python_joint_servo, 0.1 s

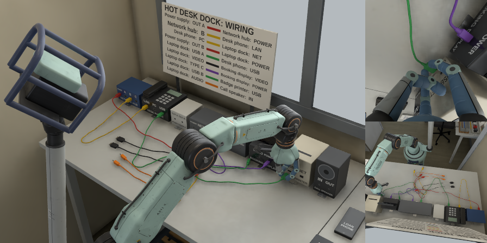R joints 17 32 58 6 74 -16, 611 -168 48, 6 1 -100, 100 -4 6, 22, tips 0 28 102, 13 6 147, -14 4 148. Torso joints 41. Base. Camera -501 -759 1179, 59 56 -58, 65 -76 -7
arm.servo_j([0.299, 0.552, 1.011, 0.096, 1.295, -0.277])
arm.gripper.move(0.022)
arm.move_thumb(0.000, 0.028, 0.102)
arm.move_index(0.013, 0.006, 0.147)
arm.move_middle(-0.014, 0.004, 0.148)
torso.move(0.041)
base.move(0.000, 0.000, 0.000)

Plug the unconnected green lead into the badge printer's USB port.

arm.servo_j([0.294, 0.567, 0.983, 0.095, 1.302, -0.283])
arm.gripper.move(0.007)
arm.move_index(-0.008, 0.004, 0.137)
arm.move_middle(0.008, 0.002, 0.138)
